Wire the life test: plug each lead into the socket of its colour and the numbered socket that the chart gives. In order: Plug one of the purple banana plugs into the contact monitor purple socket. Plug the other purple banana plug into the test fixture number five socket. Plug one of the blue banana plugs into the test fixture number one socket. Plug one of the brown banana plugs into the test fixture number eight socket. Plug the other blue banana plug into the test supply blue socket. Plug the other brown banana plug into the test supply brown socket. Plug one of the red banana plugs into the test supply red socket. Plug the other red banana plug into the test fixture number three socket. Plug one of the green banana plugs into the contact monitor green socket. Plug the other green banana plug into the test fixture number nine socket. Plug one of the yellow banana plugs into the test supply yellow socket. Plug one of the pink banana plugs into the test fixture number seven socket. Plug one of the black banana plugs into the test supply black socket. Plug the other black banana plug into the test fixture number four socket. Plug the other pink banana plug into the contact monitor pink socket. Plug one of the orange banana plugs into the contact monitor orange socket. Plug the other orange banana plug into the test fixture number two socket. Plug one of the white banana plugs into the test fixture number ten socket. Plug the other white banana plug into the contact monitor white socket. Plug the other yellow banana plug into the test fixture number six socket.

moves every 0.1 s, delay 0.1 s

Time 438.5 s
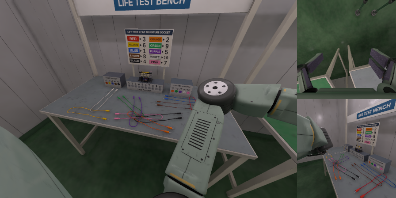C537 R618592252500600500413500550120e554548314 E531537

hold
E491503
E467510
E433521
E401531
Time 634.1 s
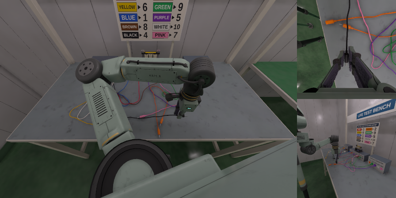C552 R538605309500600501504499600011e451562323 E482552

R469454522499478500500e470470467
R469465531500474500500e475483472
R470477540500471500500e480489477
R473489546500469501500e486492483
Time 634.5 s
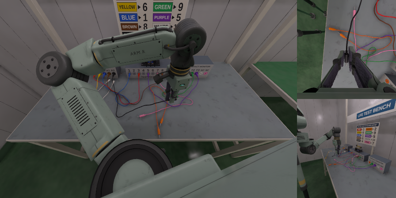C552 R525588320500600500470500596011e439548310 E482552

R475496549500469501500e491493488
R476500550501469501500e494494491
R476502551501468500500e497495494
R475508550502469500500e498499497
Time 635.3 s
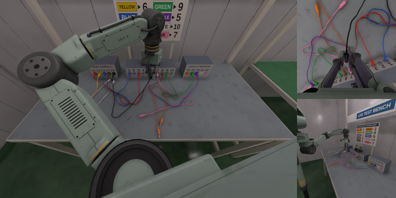C552 R504592361501600501407500538011e434546304 E482552

R475537544504476500500
R479536541504480500500
R485533538503485500500e505514510
R490531535502490500500
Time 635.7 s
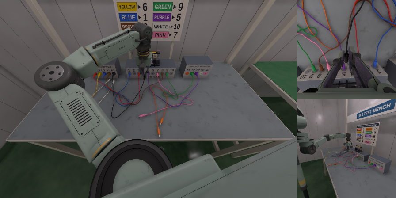C552 R494606379501600505400501507011e434555308 E482552

R494527530502494501500
R497521522
R499516516
R501509508
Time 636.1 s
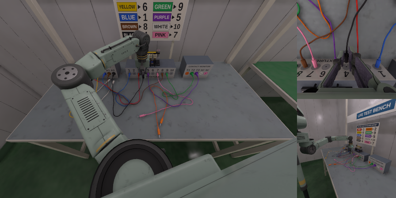C552 R492617391500600507400500499011e438561314 E482552

hold
hold
R500500500
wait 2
R500500501500499500500
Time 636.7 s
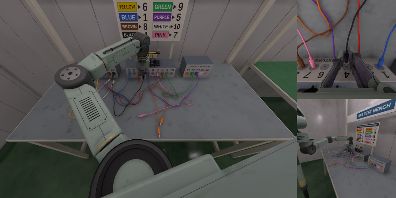C552 R492618391500600507400500499011e438562314 E482552

R500499502499498500500
R500499504
R500500505
R500500506
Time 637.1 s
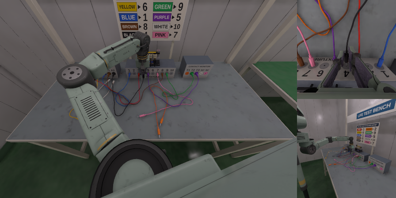C552 R492617393500600506400500498011e439562315 E482552

R500500506
R500500506
R500500507
R500500508
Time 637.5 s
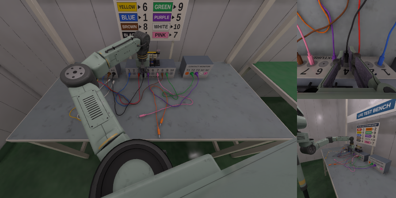C552 R492617395499600506400500498011e441563317 E482552

R500500508
R500500509e504496502
R500500510e504496502
R500500510
